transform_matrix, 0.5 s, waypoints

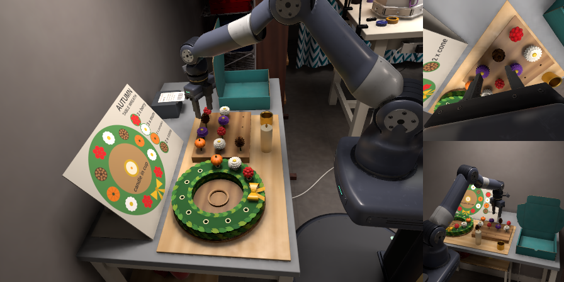R 606 -185 134, -1 0 -100, -49 -87 0, 53. Base. Camera 368 629 695, 21 -74 -64, -98 -17 -12
matrix: 0.869 -0.494 -0.008 0.606 -0.494 -0.869 0.001 -0.185 -0.007 0.003 -1.000 0.134; gripper: 0.053
base: 0.000 0.000 0.000

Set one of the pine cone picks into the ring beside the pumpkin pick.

matrix: 0.869 -0.494 -0.006 0.616 -0.494 -0.869 -0.003 -0.212 -0.003 0.005 -1.000 0.119
